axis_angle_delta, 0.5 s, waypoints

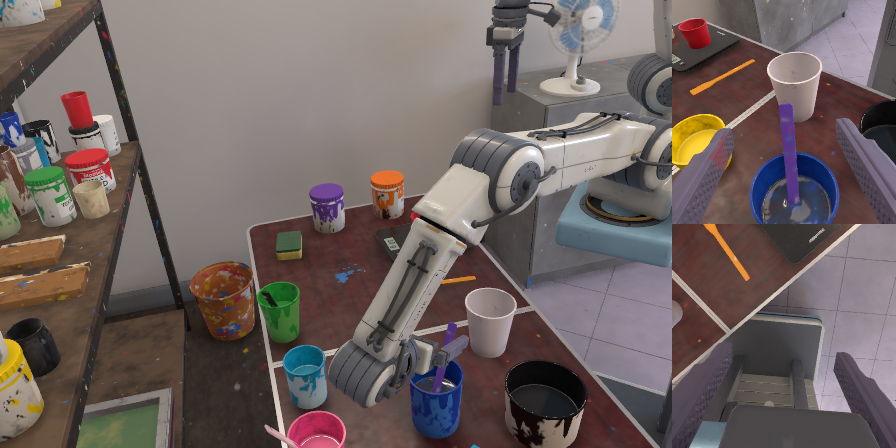R 556 -46 1102, 0 0 -100, 0 -100 0, 80. L 487 472 876, 0 -90 -45, -100 0 -1, 80. Camera 209 1105 1478, 50 -71 -50, -84 -53 -9

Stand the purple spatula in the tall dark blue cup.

right position: 0.0 0.0 0.0
left position: 0.0 0.4 0.6; rotation: -0.56 0.83 0.00 0.6
